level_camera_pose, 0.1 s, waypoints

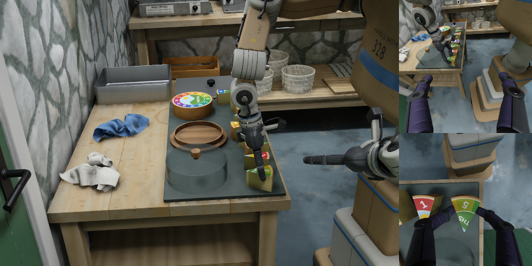R 139 644 969, 21 98 -1, -4 0 -100, 38, tips 0 -27 146, 0 27 146. L 269 459 724, -10 51 85, 99 4 10, 126, tips 0 75 146, 0 -74 147. Base. Camera 707, -2 47 88, 100 4 0
R535661492521598499496500400038t500500500i500500500 L567615431490551585599504510126t500500500i500500500 B500500500

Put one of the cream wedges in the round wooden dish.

R535649493522598499497499400021t500506498i500492498 B501501500
